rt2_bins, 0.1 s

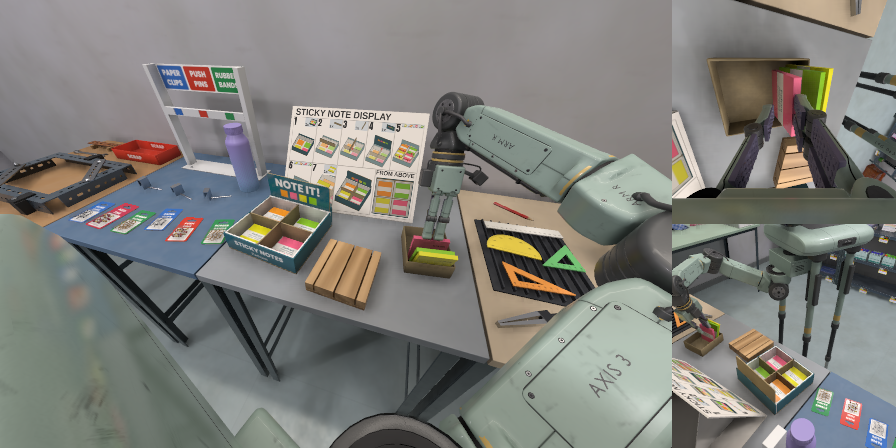R 678 98 97, -31 -15 -94, -84 -41 34, 24. Base. Camera 225 50 444, 62 45 -64, 58 -81 0

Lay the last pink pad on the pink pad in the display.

0 127 128 132 135 116 128 203 128 128 128
